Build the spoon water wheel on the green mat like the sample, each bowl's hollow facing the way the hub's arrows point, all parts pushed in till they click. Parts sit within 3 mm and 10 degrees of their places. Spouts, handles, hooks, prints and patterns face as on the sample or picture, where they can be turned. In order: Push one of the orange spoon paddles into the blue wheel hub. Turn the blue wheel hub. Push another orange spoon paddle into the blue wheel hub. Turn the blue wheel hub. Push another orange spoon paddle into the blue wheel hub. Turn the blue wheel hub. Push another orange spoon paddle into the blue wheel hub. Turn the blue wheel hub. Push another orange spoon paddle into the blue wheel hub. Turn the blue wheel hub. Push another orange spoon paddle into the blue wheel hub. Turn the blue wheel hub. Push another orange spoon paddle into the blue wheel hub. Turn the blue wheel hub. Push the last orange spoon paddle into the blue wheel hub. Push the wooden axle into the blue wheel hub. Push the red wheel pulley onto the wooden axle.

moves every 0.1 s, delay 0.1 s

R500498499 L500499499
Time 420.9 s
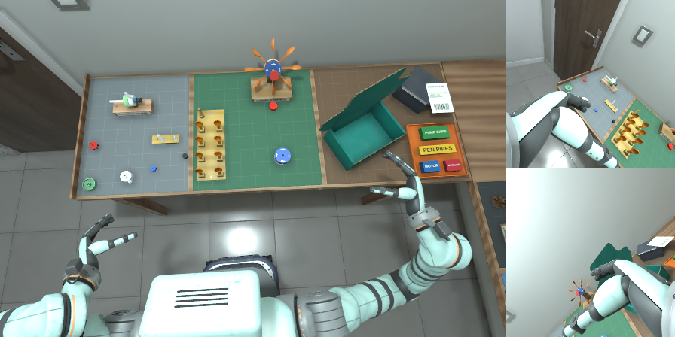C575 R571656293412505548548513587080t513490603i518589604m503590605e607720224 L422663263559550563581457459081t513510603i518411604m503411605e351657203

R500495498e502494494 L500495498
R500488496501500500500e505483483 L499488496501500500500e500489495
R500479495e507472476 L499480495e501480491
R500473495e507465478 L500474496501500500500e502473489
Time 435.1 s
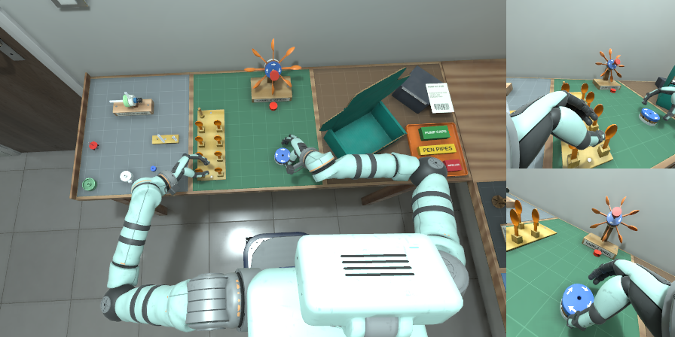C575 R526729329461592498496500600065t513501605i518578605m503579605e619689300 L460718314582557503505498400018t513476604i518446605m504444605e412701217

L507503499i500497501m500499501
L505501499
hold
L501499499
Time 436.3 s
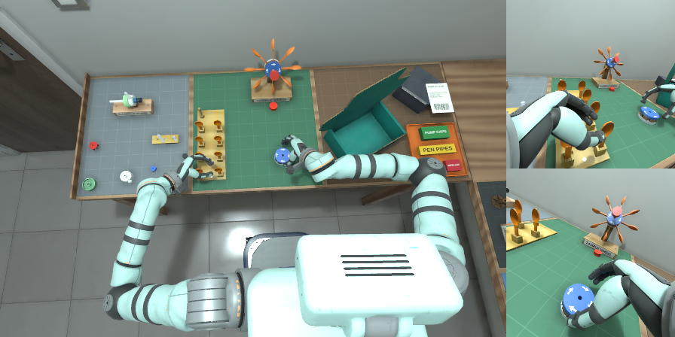C575 R525729329461592499496500600065t513500605i518578605m503579605e619689300 L463720314582558503505498400021t513477604i518444605m504444605e413703217

hold
hold
R501504499 L507501499
R500508499t500502500i500497500m500497500 L513504499t500498501i500503500m500503500
R500509499t500504500i500494500m500495500 L515506499501500501500t500496501i500506500m500505500e506510503
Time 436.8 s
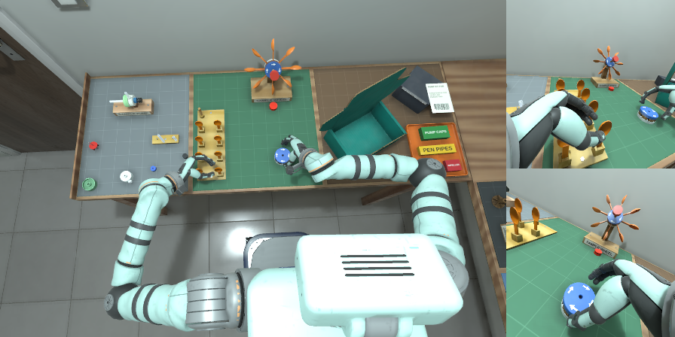C575 R525731329461592498496500600065t513500605i518578605m503579605e619690300 L465721313582558503505498400021t513477604i518444606m504444605e413703217

R501508499t500504500m500495500 L513506500t500495500m500506500e507510503
Rt500504500i500494500m500495500 L508502500t500494500i500506500m500506500
R501500499t500504500i500494500m500495500 Lt500494500i500506500m500506500
Rt500504500i500494500m500495500 Lt500495500i500506500m500506500
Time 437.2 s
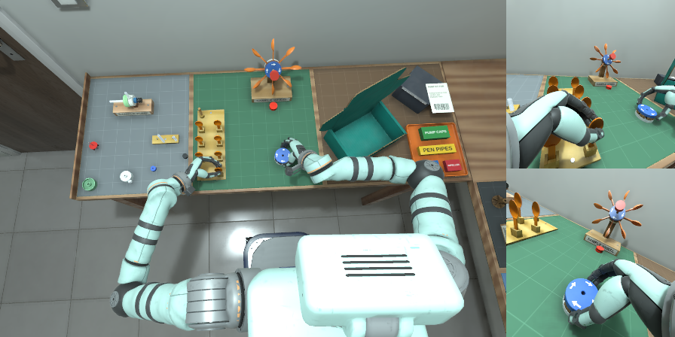C575 R525734329461592499496500600055t513505605i517571605m504573605e618692299 L469723314581558503505499400009t513472605i518451606m504451606e415706218

Rt500499500i500499500m500495500 L500499499t500494500i500507500m500506500
Rm500495500 Lt500494500m500505500
Rm500495500 Lt500496499i500503499m500501499
Rt500501500m499500500 Lt500495498i499505498m500502498
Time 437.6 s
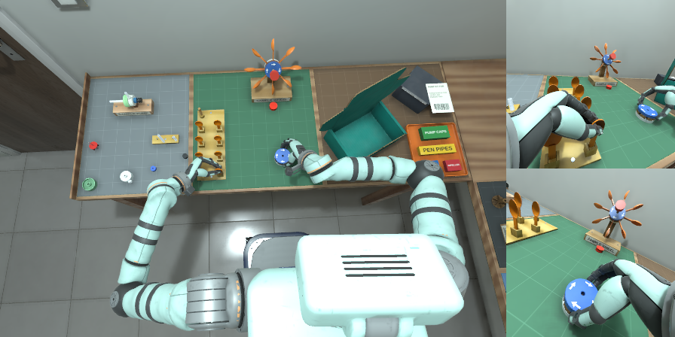C575 R525734329461592499496500600052t513504605i518570605m504567605e618692299 L469723314581558503505499400000t513468605i518455606m503455606e415706218

R500499499500499500500t500506500i500497500m500500499 L501497498t501491496i499507497m500503497
R495498502500496500500t500511500i500494500m500499500 L501490499t501489496i499508497m500505498
R489498506500492500500t500513500i500493500m501497500 L502482499
R483499508500489500500t500511500 L504479498504504503500
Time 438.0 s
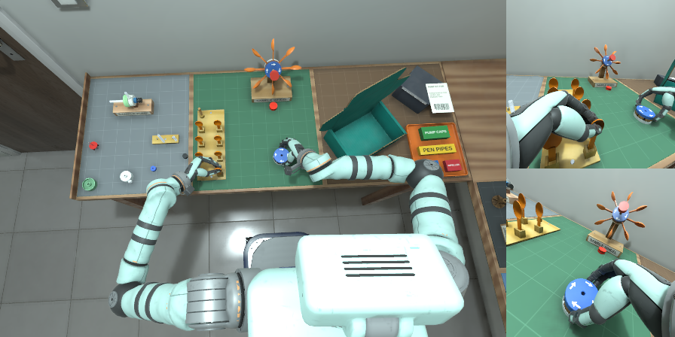C575 R523734330461592497492500600050t513506605i518569605m503568605e618691300 L469721314581558503505499400000t512466604i518456606m503455605e414705218

R479498510500487500500t500511499i500491499m500495499e486489510 L506480498509509505500
R479499511500485500500 L509487499513514508500i499508497
R479499511500485500500 L512495499516517511500
R483498509501489501500i499493500 L513498498518518511500
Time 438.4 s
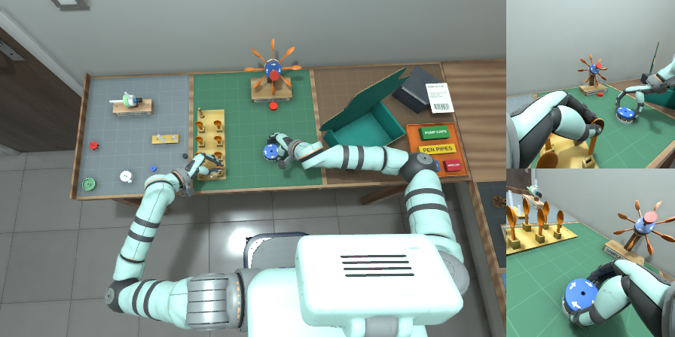C575 R514734335463592488471501596049t513505604i518568605m503566605e612687303 L472715313575566500488514402000t513466604i517456606m503456606e413703221

R488498506501492501500 L513499497518519511500
R494498503 L514499497518519512500
R499498500500499500500 L514499497518518512500e508510514
L513499497517518511500e508509514
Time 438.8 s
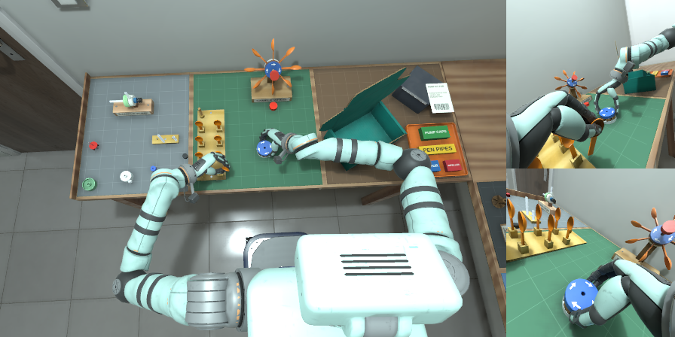C575 R509734337464592485461500592049t513506604i517568606m503567605e607685305 L477716313562579501457534417000t513466604i517456606m503456606e415707226

L513499497517518511500
L513501497518519512500
L513503497518519512500
L513505497518518511500
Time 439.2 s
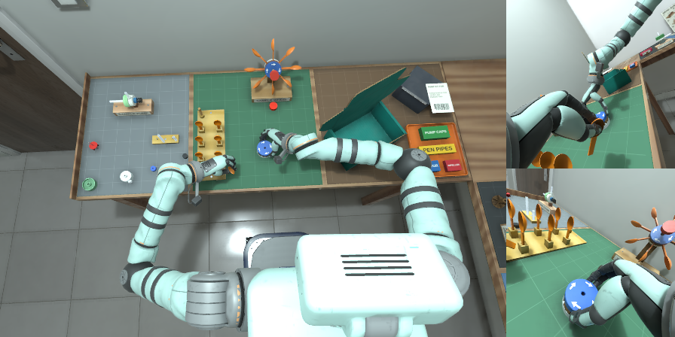C575 R509734337464592485461500592049t513506604i517568606m503567605e607685305 L482717312548588508429543444000t513466604i517456606m503456606e418710232

L513506496517518511500
L513507496517518512500
L513509496518518512500
L513510496518519511500e510508510
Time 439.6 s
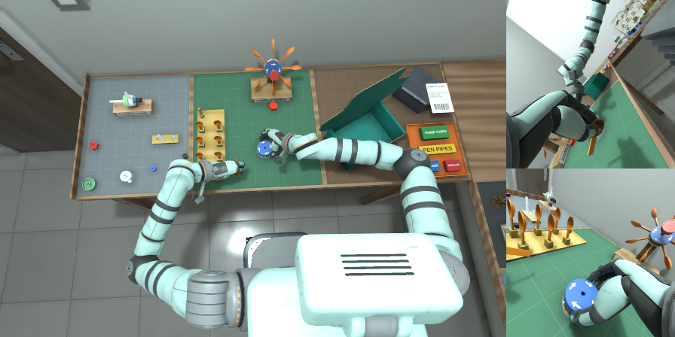C575 R509734337464592485461500592049t513506604i517568606m503567605e607685305 L487721311535591521411539479000t513466604i517456606m503456606e420712237

L512510496517519511500e510508510
L512510496518518512500
L513511496518518512500
L512511496517518511500
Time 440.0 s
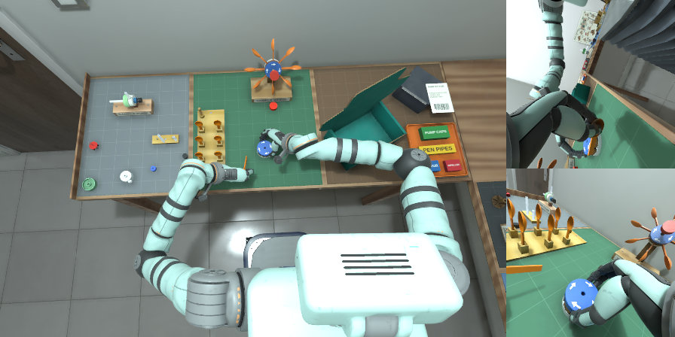C575 R509734337464592485461500592049t513506604i517568606m503567605e607685305 L492726310527589537404523515000t513466604i517456606m503456606e424715240

L511510496516517511500
L510512498513514509500
L509514501509509506500
L506514504505505503500
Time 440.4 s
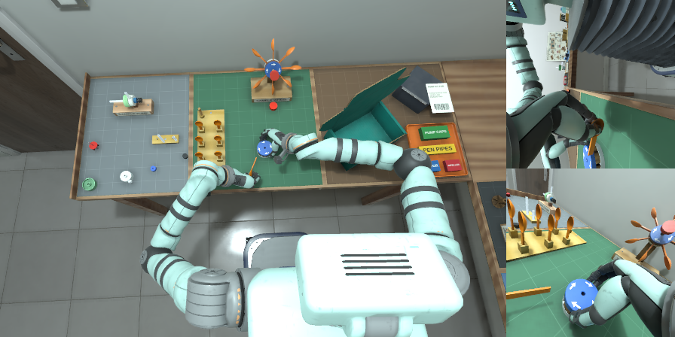C575 R509734337464592485461500592049t513506604i517568606m503567605e607685305 L497732310525583550409503540000t513466604i517456606m503456606e427718243

L504512504
L502506502e507506500
hold
hold
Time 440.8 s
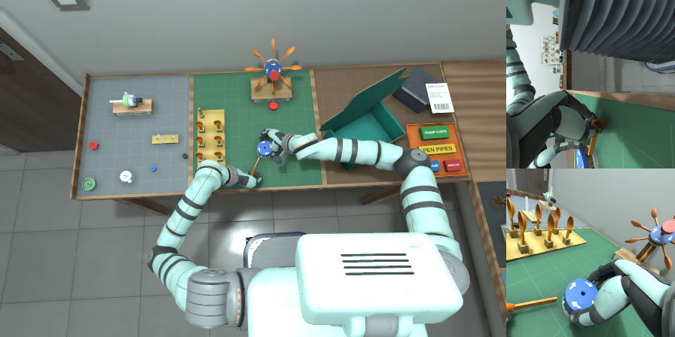C575 R509734337464592485461500592049t513506604i517568606m503567605e607685305 L498737312525582552410501543000t513466604i517456606m503456606e431721243

hold
L502499499502502501500
L503500500503505501500
L504500502502504501500
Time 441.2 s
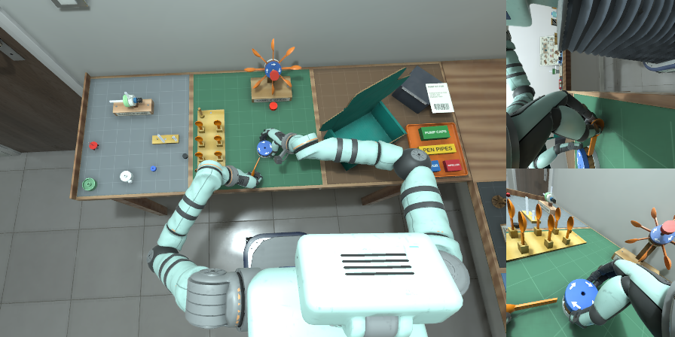C575 R509734337464592485461500592049t513506604i517568606m503567605e607685305 L498737312526581553411499545000t513466604i517456606m503456606e431721243

L504499505
L504498505
L503498504
hold
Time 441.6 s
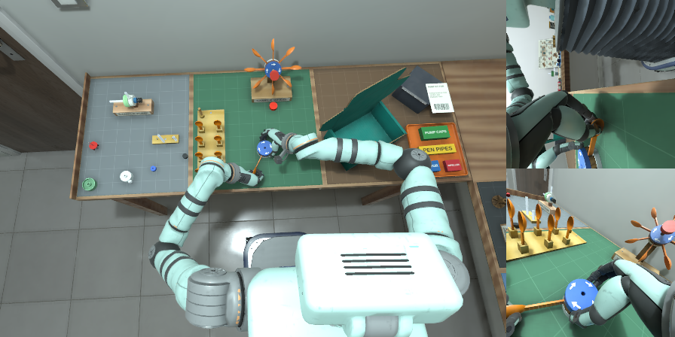C575 R509734337464592485461500592049t513506604i517568606m503567605e607685305 L500737314527581553412498547000t513466604i517456606m503456606e432721245

hold
hold
L502499502
L504499504
L504498505
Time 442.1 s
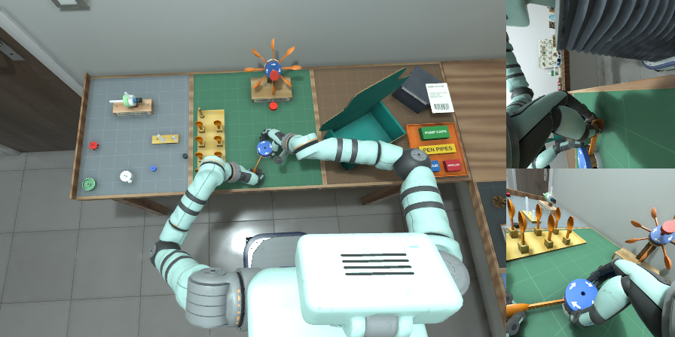C575 R509734337464592485461500592049t513506604i517568606m503567605e607685305 L500737315527581553412498547000t513466604i517456606m503456606e433721247

L503498505
R500499498 L503498504
R499500496 L503499503
R499500495 L503499503t500491496i500509496m501503498
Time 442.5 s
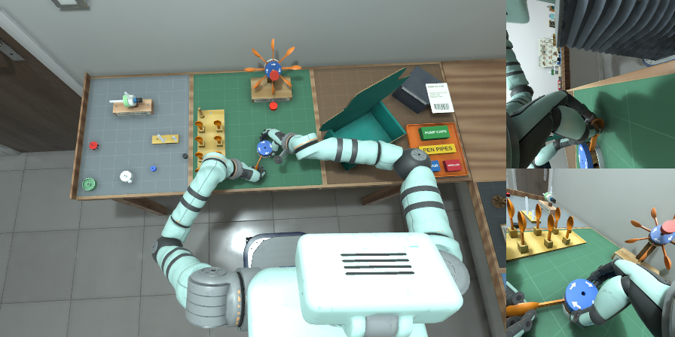C575 R509734337464592485462500592049t512506604i517569606m503567605e607685305 L501737318527581553412498547000t513466604i517456606m503456605e434721249

R499500495t503511500i500491499 L502498504
L502498503
hold
Lt497492497
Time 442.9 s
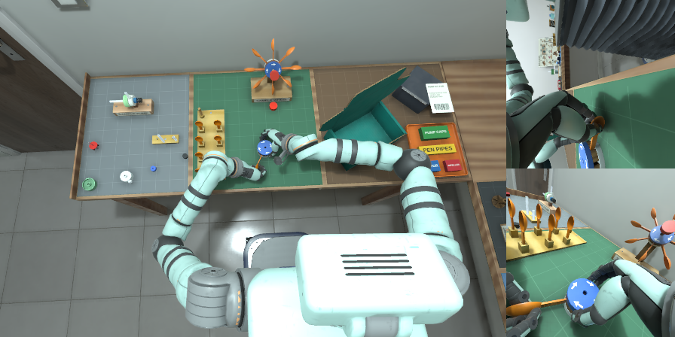C575 R509734337464592486462500592049t511508604i517570606m503569605e607685305 L502737319526581553412498547000t515466604i518456606m504457605e434720250

hold
R498500496t504513500i500487499m501492499 Lt497489496i499512495m500503498
Rt505525496i500480496m501488497 Lt499478490i498519491m500507496
Rt506536491i500472493m501484496 Lt501469482i497525486m500510494
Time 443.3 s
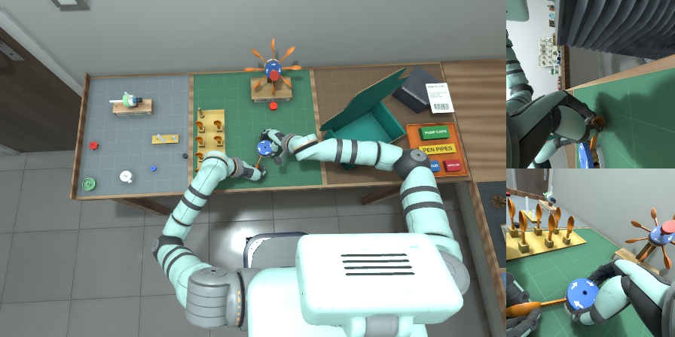C575 R509734337464592486462500592049t511508604i517570605m503569605e607685305 L502737319526581553412498547000t515465604i519456606m504457605e434721250

hold
Rt506536491 Li497526484
R498501494 L502498504i497527484
R498501493 L503498506
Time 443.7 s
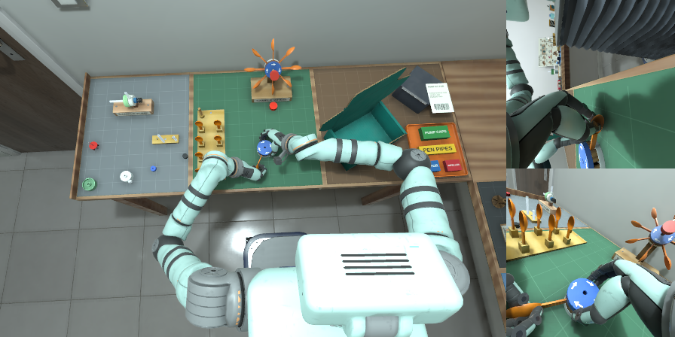C575 R509734337464592486462500592047t511509605i518570605m503569605e607685305 L502737319526581553412498547000t515463603i518455606m502458604e434721250

Lt500473483
R497502494 Lt502471482i497525486m503509495
Rt509534491m501482496
hold
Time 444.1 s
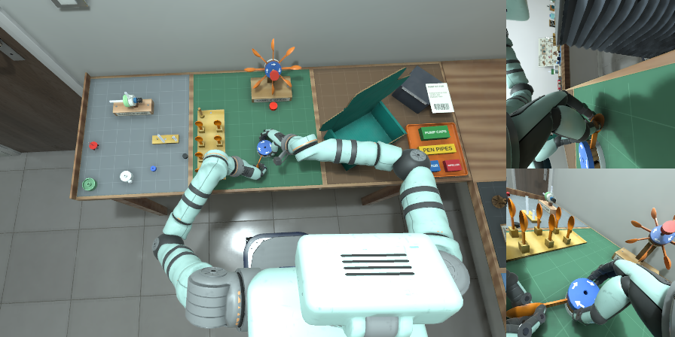C575 R509734337465592486462500592047t510510604i518570605m503569605e606686305 L502737319526581552412498547000t516462603i518455606m502459604e435720251

R498501494t509531492i499475494m501485497 Lt501478488i497520490m502507496
R500500497t509524496i499479497m501488498 L501499501t500492497i499507498m501502499
R501498500t509519497i499482497m501489498 L501499499t500501500i500499500m500499500
R501498500t508516498i499484498m501491499 L501499499t500501500m500499500
Rt506515499i499487499m500491499 Lt500501499i500498499m500498499
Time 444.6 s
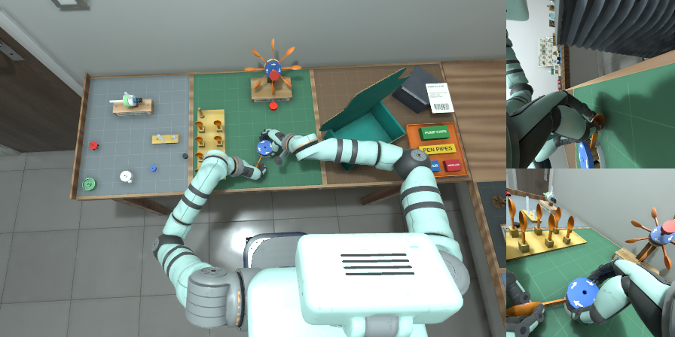C575 R510734337464592485461500592048t513508605i518570605m503569605e607685305 L502737319526581553412498547000t517464603i519453607m502458604e434720251

R500499499t504515499i499488499m500493499 Lt499501500i500498500m499497500
Rt504515499i499490499m500495499 Lt498505500i500493499m499493500
Rt503515499 Lt496513500i499491499m500488501
Rt503514499i499491499m500496500 L501497498t495515500m501490501
